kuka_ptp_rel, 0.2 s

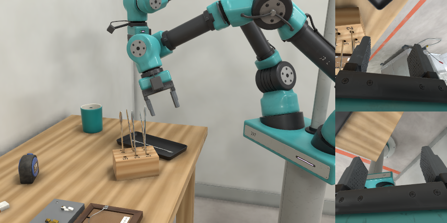R joints -7 23 90 -21 71 15, 611 -314 283, 0 0 -100, 0 -100 0, 94. L joints -30 53 75 -28 86 116, 651 13 165, -20 36 -91, -93 24 30, 66. Camera 1050 896 464, -40 -86 -31, -91 42 0

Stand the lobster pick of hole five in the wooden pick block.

R: PTP_REL {A1 0.12, A2 0.00, A3 -0.04, A4 0.00, A5 0.00, A6 -0.13}
L: PTP_REL {A1 -1.27, A2 4.62, A3 -4.11, A4 0.11, A5 1.91, A6 14.19}
